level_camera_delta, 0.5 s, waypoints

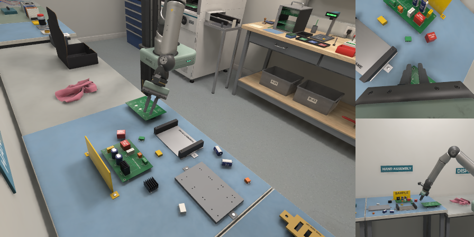R -90 561 810, -30 83 -46, -95 -27 15, 16. Base. Camera 1485, 4 59 81, 100 -7 0

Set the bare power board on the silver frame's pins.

R493483613527500564499 B500500500
